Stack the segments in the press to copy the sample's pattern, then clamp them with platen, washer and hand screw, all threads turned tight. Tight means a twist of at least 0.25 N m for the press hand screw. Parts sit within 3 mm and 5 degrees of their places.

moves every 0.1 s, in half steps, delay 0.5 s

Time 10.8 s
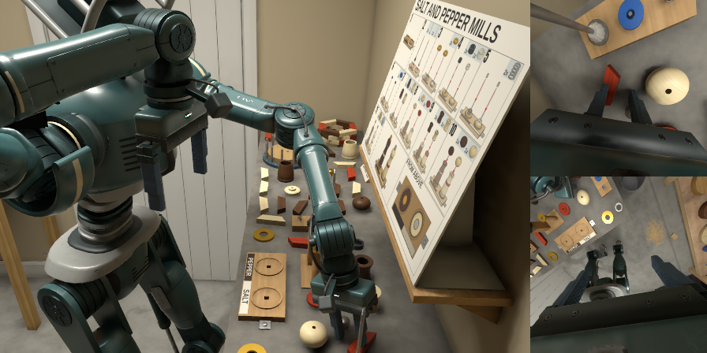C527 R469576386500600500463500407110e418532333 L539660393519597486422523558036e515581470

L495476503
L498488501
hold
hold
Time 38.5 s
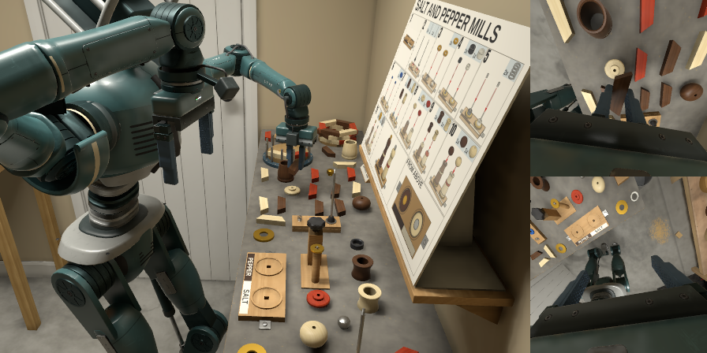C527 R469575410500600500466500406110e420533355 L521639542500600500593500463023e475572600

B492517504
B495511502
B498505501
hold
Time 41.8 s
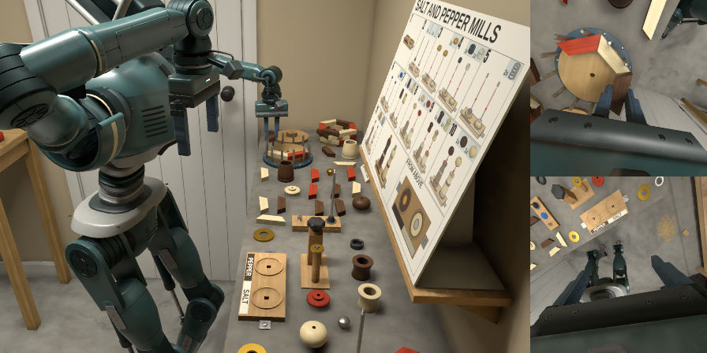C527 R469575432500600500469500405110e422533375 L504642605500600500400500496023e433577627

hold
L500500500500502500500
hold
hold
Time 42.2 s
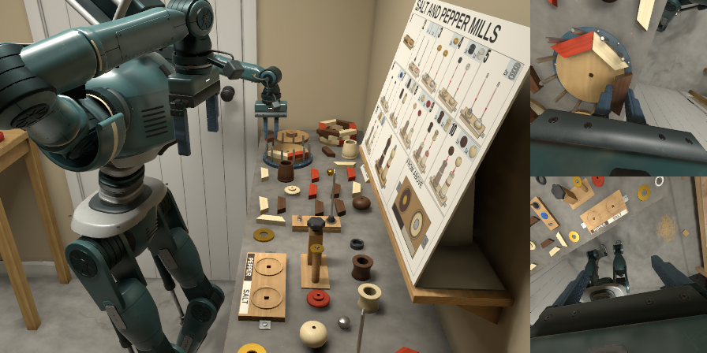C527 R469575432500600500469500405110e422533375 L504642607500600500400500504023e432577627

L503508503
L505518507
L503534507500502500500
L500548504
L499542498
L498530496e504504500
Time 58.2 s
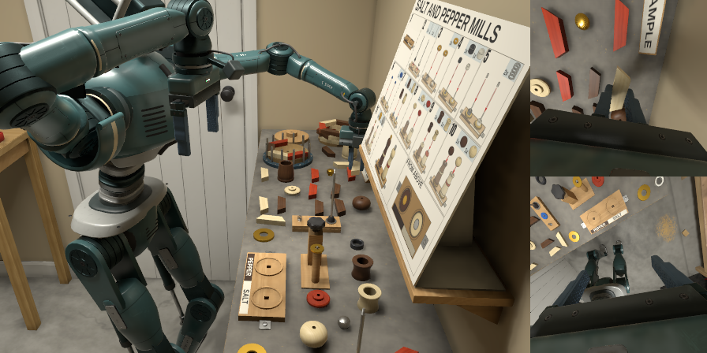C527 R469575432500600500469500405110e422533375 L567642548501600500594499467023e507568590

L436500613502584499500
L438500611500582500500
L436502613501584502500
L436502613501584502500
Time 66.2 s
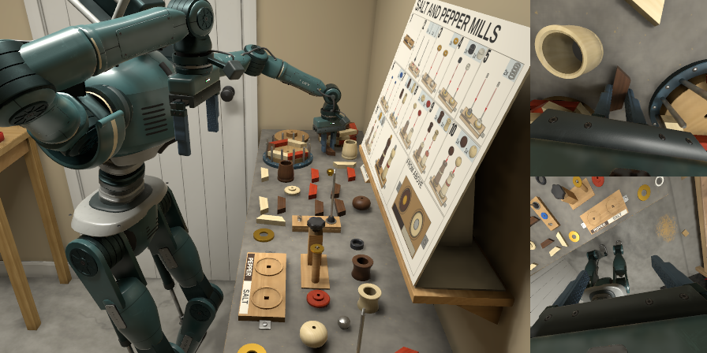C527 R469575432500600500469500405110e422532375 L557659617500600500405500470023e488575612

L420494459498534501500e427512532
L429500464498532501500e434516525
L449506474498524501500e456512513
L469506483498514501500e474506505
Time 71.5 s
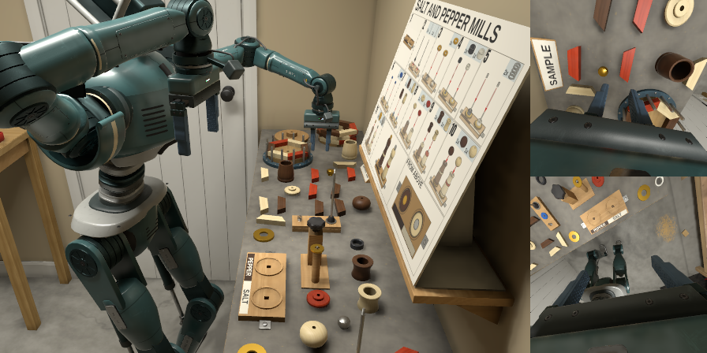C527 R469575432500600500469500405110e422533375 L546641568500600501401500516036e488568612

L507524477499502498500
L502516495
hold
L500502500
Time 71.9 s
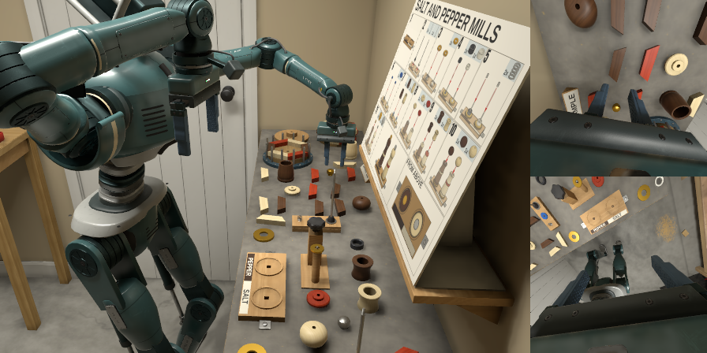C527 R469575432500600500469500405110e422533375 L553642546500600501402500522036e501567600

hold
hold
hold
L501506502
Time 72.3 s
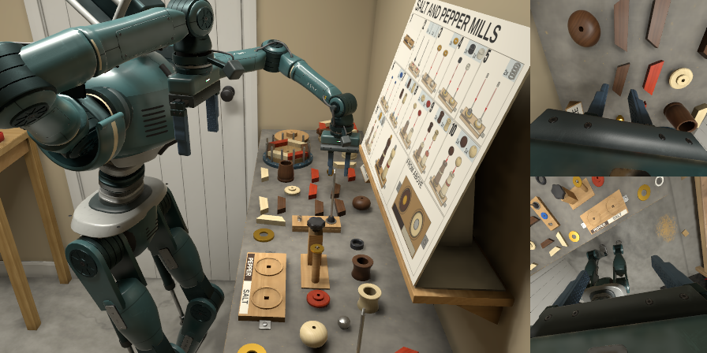C527 R469575432500600500469500405110e422533375 L555646541500600500403500523036e505568594

L499518503
L496536502
L496548502
L498554501
L498550501
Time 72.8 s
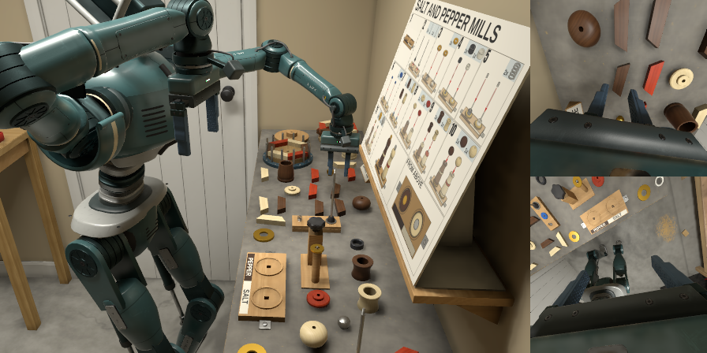C527 R469575432500600500469500405110e422533375 L555647541501600500403501523036e505568594

L498540501
L500524500
L500510500498500501500
hold
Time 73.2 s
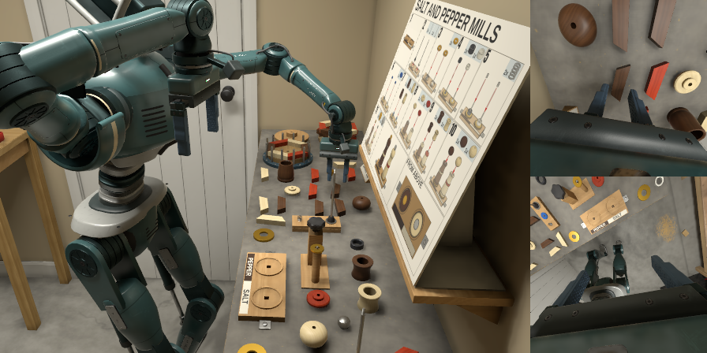C527 R469575432500600500469500405110e422533375 L554653542501600500403500523036e506571593

hold
hold
L500500500500500500464
hold
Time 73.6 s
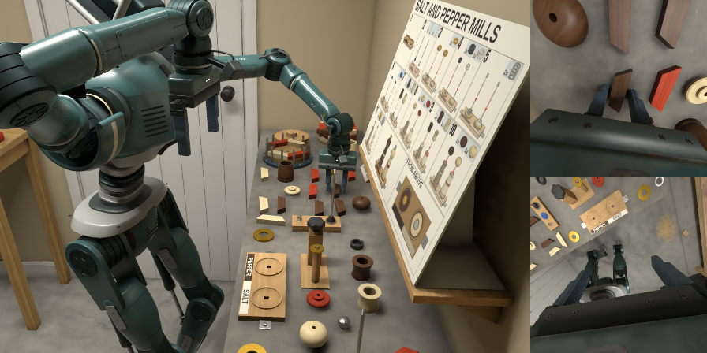C527 R469575432500600500469500405110e422533375 L554662542500600500403500523036e507575591

hold
hold
hold
hold
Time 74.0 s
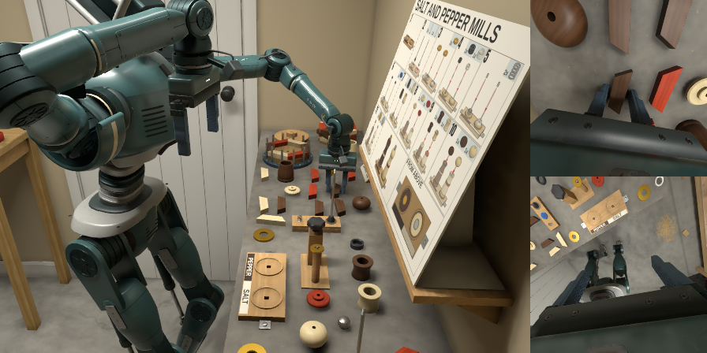C527 R469575432500600500469500405110e422533375 L554662542500600499403500523036e507575591

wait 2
L500488500
L500470500
L500440500
L497418503
L488418516501494502500
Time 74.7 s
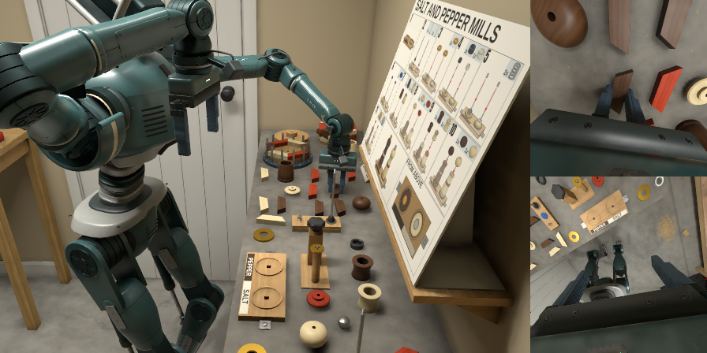C527 R469575432500600500469500405110e422533375 L554662542500600499403500523023e507575591

L473432532501488502500e468468541
L451460557500480500500
L433482580500472500500
L418496597501466502500
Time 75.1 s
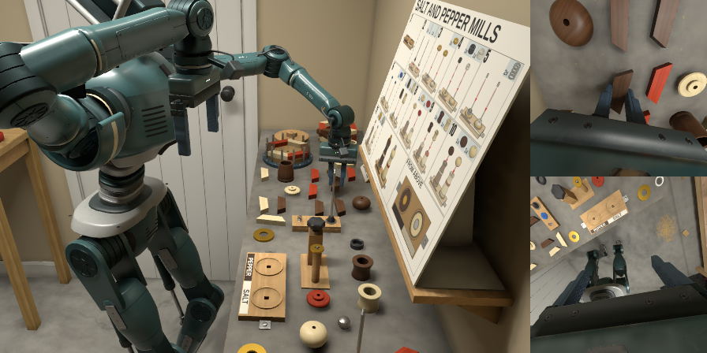C527 R469575432500600500469500405110e422533375 L554651542501600499403501523023e505571594

L415498603501462502500
L410502608501462502500
L410500608500462500500
L409500606500462500500
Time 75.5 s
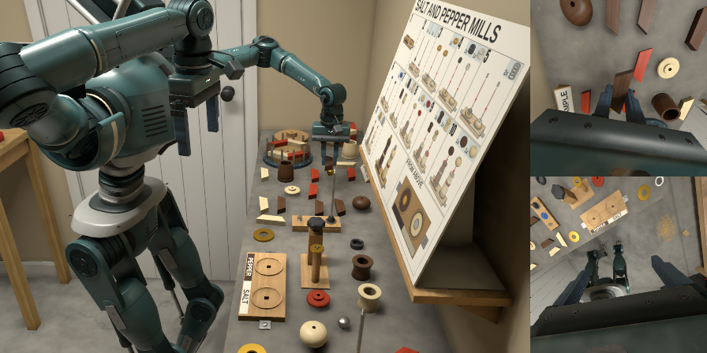C527 R469576432500600500469500405110e422533375 L544641554501600500400501509023e494567607

L413500604501462502500e359536532
L426502590501468502500
L439504575501474502500
L457506552501482502500
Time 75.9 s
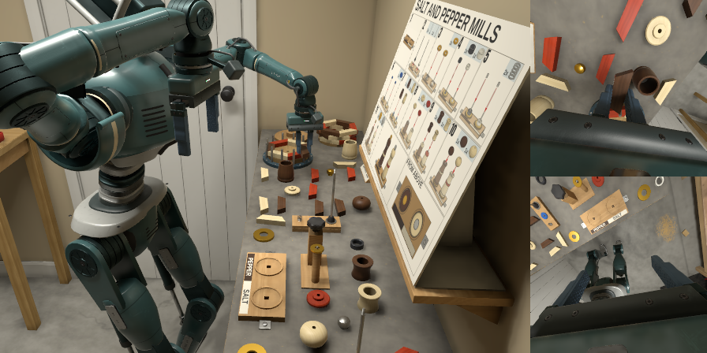C527 R469575432500600500469500405110e422533375 L526641576501600500402501482023e468573623

L474506531501488502500
L489504514
hold
hold
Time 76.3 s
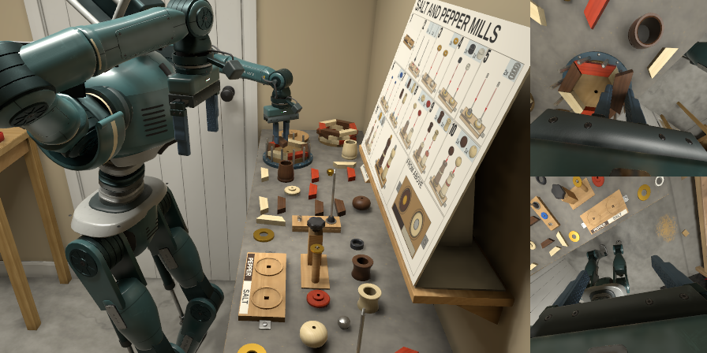C527 R469575432500600500469500405110e422533375 L511641594501600499408500461023e446578627

hold
hold
hold
hold
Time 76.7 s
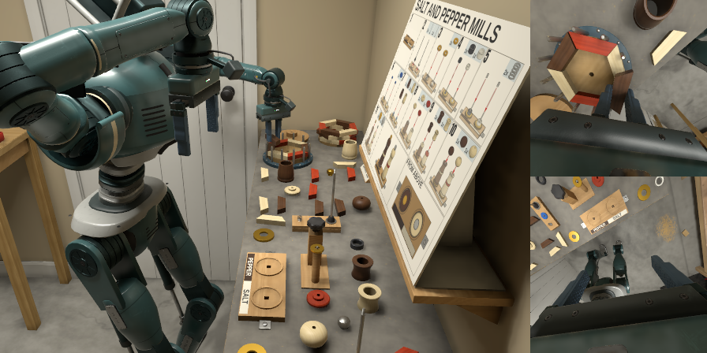C527 R469575432500600500469500405110e422533375 L506642600500600500411499454023e436579627

L502512504
L502524505
L502532504
L500534500499500498500e502506499
L497528499
L497518499
L497508499
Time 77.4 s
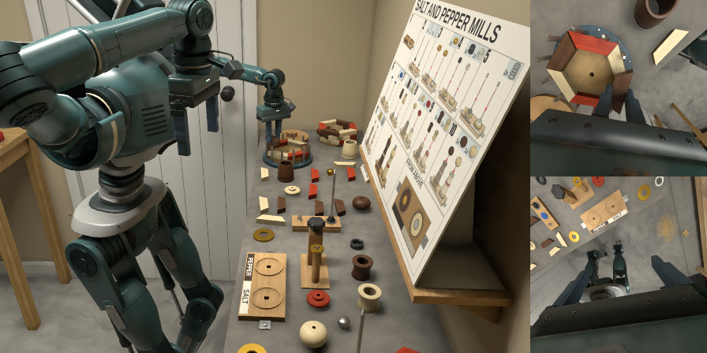C527 R469575432500600500469500405110e422533375 L506644600499600500411499454023e437579627

L500502500
hold
hold
L500500500
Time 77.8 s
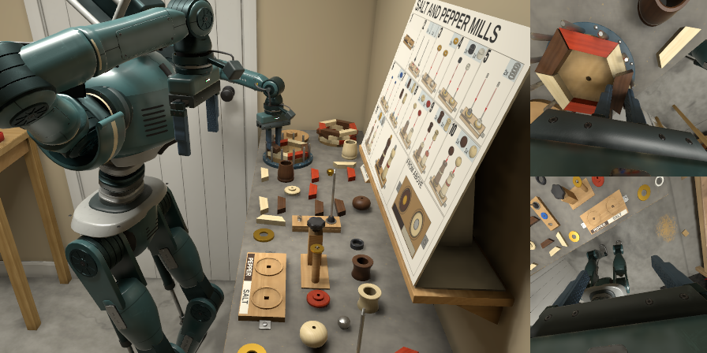C527 R469575432500600500469500405110e422533375 L506650600500600500411500454023e437579627

hold
hold
L500500500500500500513
hold
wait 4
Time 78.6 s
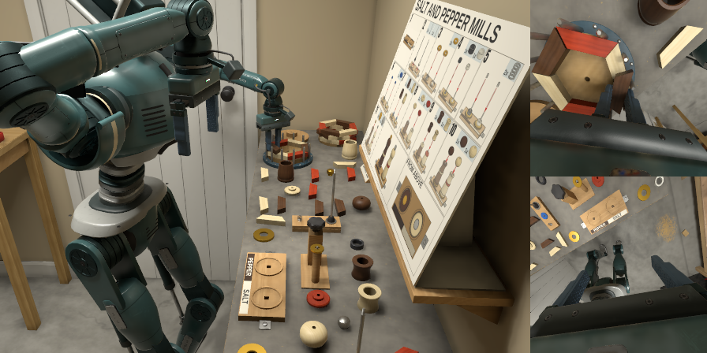C527 R469575432500600500469500405110e422533375 L506651600500600500411500454027e437579627

L501488497
L502474495500502500500
L510460478500504500500
L518456457500506500500
L532468425500508500500
L541488399500512500500
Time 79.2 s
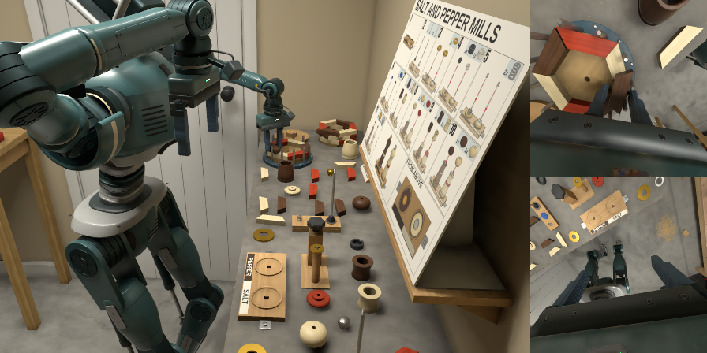C527 R469575432500600500469500405110e422533375 L506650600500600500411500454036e437579627

L538498378500516500500
L528500371500516500500
L514498365500518500500
L502500366498520501500
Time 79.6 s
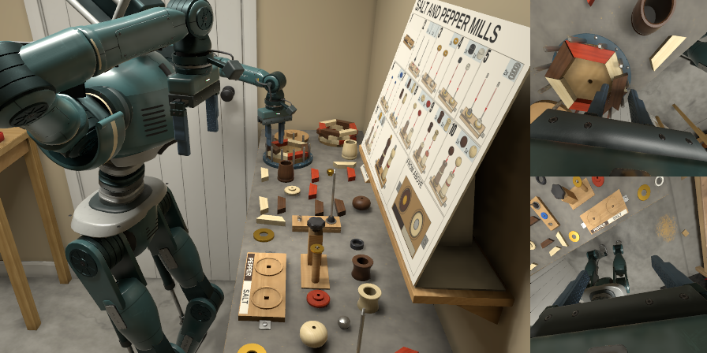C527 R469575432500600500469500405110e422533375 L509642594500600500410500457036e444578627

L486500369498520501500e609474441
L470500369498520501500e607470431
L450498378499520498500
L435500387499518498500
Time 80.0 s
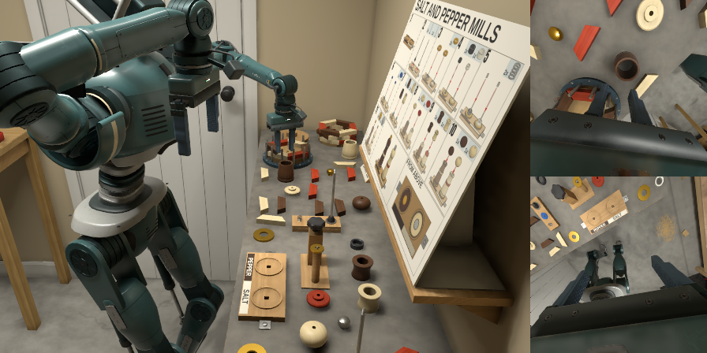C527 R469575432500600500469500405110e422533375 L516641571500600500406500466036e464573624

L434508409498514501500
L443518431498512501500
L465524461498508501500e534504452
L483524481e517504475
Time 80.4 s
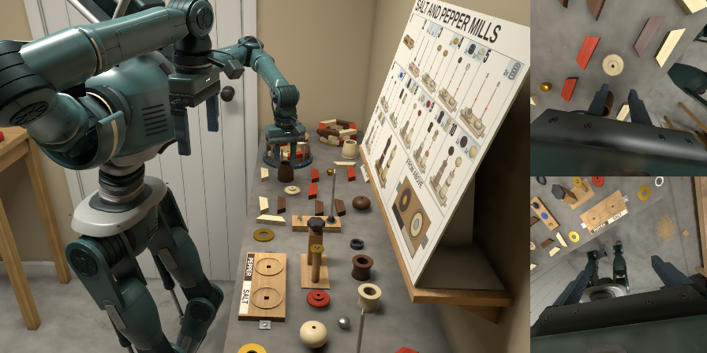C527 R469575432500600500469500405110e422533375 L513641543500600500402500480036e488568611

L495516493e506506493
hold
hold
hold
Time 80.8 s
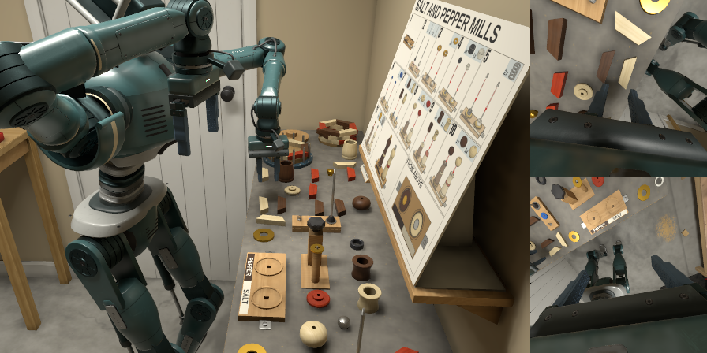C527 R469575432500600500469500405110e422533375 L500643523501600501400501491036e504567595

hold
L501508502
L501518502
L501536502
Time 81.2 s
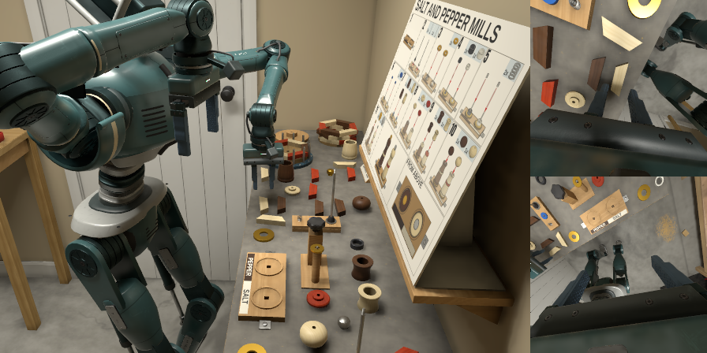C527 R469576432500600500469500405110e422533375 L498647520500600500400500493036e507568591

L501548502
L502552504
L501550502
L500538500
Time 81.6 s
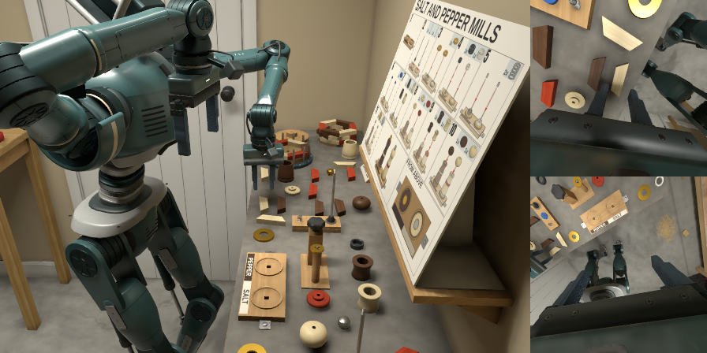C527 R469575432500600500469500405110e422533375 L498648521500600500400500493036e507569591

L500524500
hold
L500502500
hold
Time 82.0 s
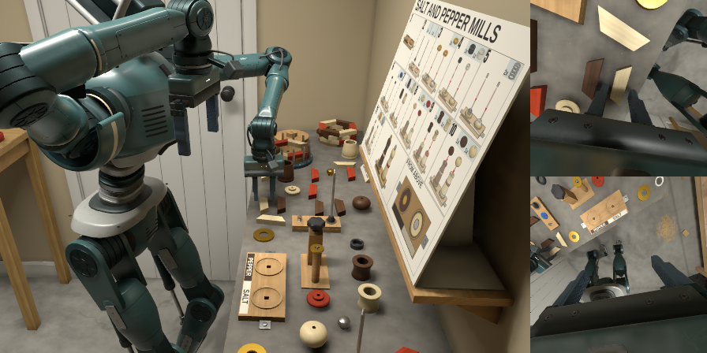C527 R469575432500600500469500405110e422533375 L498659521500600500400500493036e508575590

hold
L500500500500502500464
hold
hold
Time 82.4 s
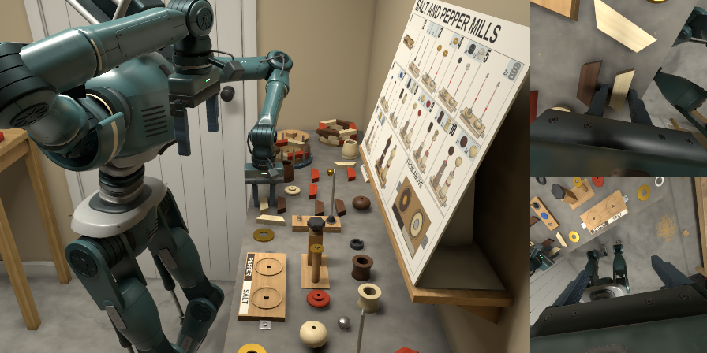C527 R469575432500600500469500405110e422533375 L498662521500600500400500493036e508576589

hold
hold
hold
hold
hold
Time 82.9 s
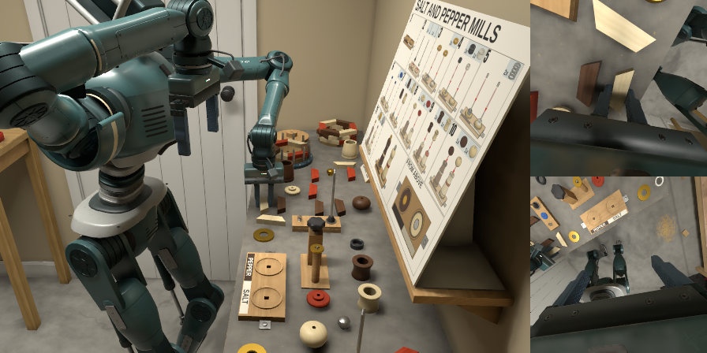C527 R469575432500600500469500405110e422533375 L498662521500600500400500494023e508576589

L500488500
L500474500
L500450500e496470511
Re499500498 L501430502500498500500e491460515
L503424512500492500500e482458528
L507432525501484502500
L515454548501472502500
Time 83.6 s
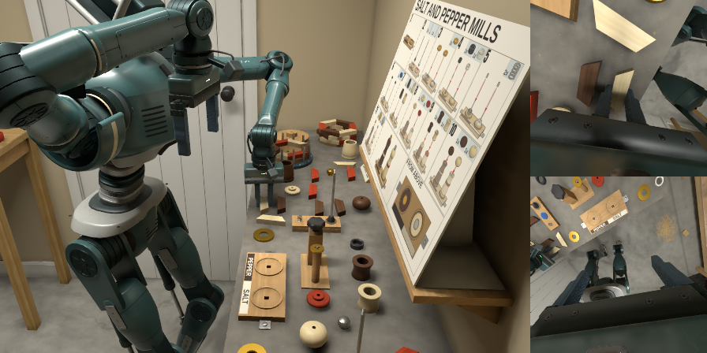C527 R469575432500600500469500405110e422533375 L498661521500600500400500494023e508576589

L521476572501458502500
L526492593500444500500
L533498608500436500500
L535500618502432499500
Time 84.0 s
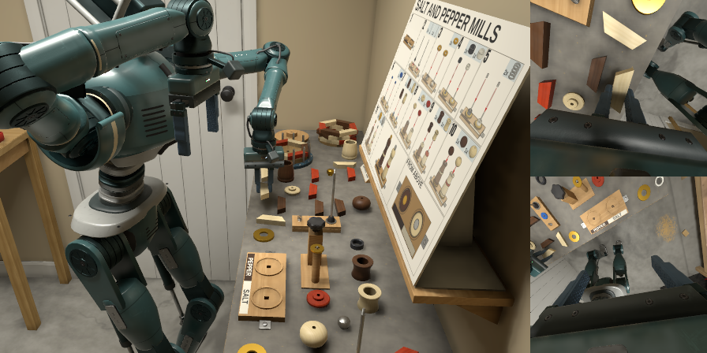C527 R469575432500600500469500405110e422533375 L499646523501600500401501490023e504567596

L535502622502428499500
L537502624502428499500
L537502624503428501500
L536500620503430501500e424520521
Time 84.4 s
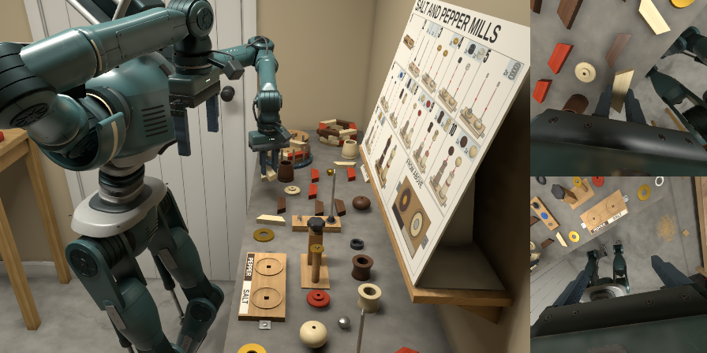C527 R469575432500600500469500405110e422533375 L503641536500600499407500462023e491568609

L530500607502436499500
L526502589502448499500
L521504572502460499500
L516504546500474500500
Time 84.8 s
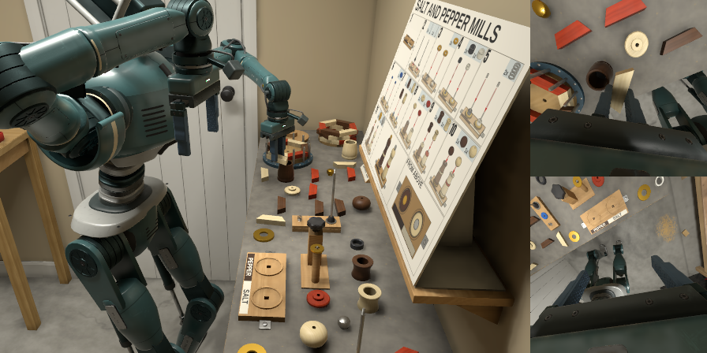C527 R469575432500600500469500405110e422533375 L511642565500600499444499417023e463574625

L510506526500484500500
L503504512
L500502504502498499500
L500500500
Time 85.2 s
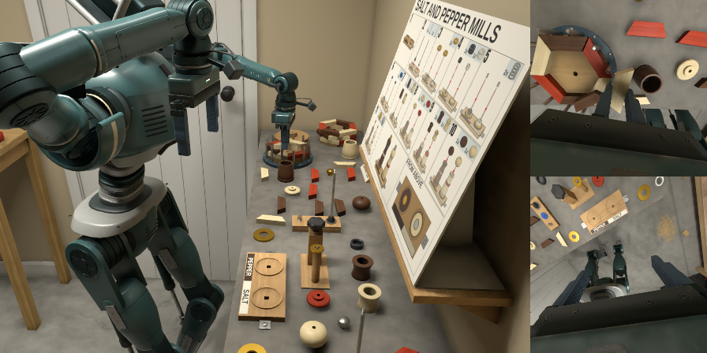C527 R469575432500600500469500405110e422533375 L516642585500600499481499402023e454576626

hold
hold
hold
hold
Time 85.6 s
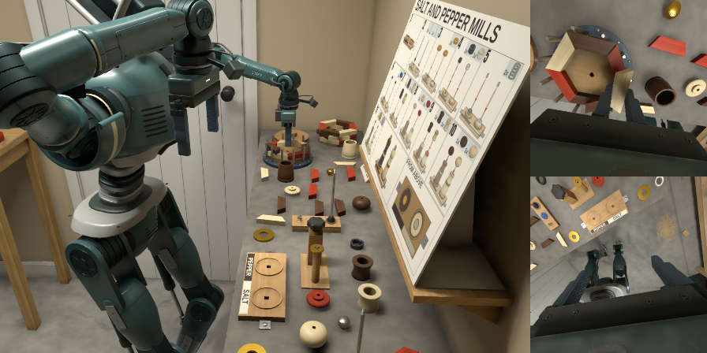C527 R469575432500600500469500405110e422533375 L519643592500600499495500400023e452576627

L502512499
L502524499499500503500
L500530500
L497528499
L495524498
L495514498
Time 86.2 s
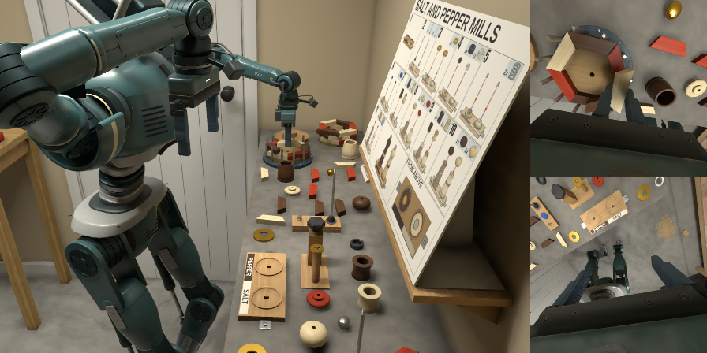C527 R469575432500600500469500405110e422533375 L519643592500600500495500400023e452576627

L496506500
L497502499500500500500
hold
hold
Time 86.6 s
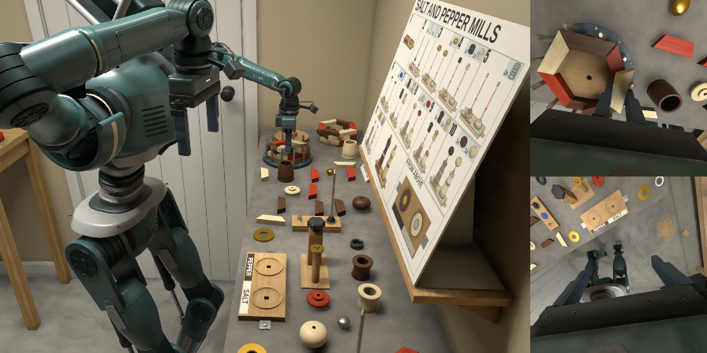C527 R469575432500600500469500405110e422533375 L518649592499600500495500400023e455575626

hold
L499500498500500500513
hold
hold
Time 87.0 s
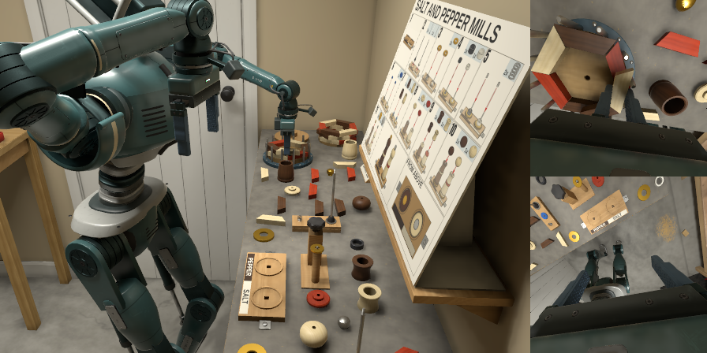C527 R469575432500600500469500405110e422533375 L518650592499600500495500400023e454575627

hold
hold
hold
L503488501
L504476500500504500500
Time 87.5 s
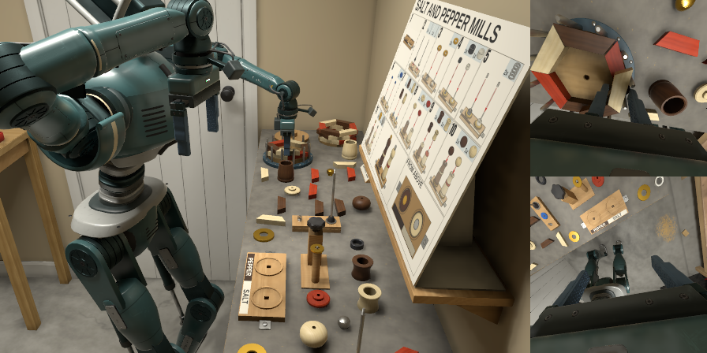C527 R469575432500600500469500405110e422533375 L518650591499600500495500400036e454575626

L515462494500514500500
L529456487500526500500
L553468481500544500500
L574486474500562500500
L594498465500580500500
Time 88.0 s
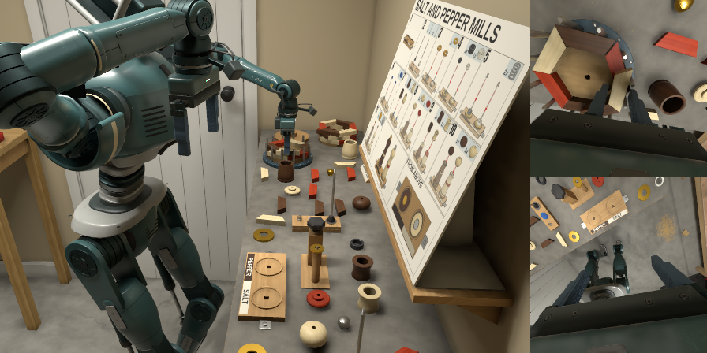C527 R469575432500600500469500405110e422533375 L518648592499600500494500400036e454575627

L608500459500594500500e610476451
L616500455500600500500e611472440
L618500456499604498500e607476431
L609500460501596497500e591486429
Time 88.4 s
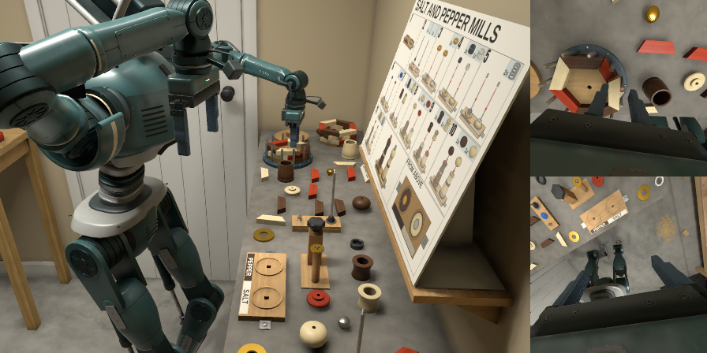C527 R469575432500600500469500405110e422533375 L526641588500600500470500405036e459574625

L598502463501586497500e579494428
L578510470502568499500
L558518479500552500500
L535524489499532498500
